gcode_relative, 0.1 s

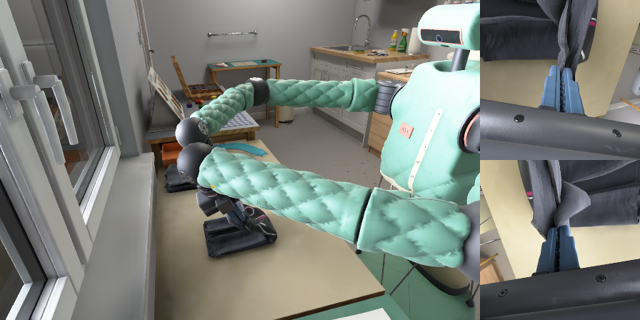R 808 30 113, -42 16 -89, 91 6 -42, 3. L 812 153 117, -43 -16 -89, -90 8 42, 3. Base. Camera 936 738 577, -20 -87 -45, -97 24 -4

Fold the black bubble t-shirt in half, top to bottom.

T1 G91 G1 X7.0 Y0.1 Z-6.2 A-0.1 B0.9 C0.1 S0.3
T2 G91 G1 X6.3 Y-0.1 Z-6.4 A0.0 B1.0 C0.2 S0.5
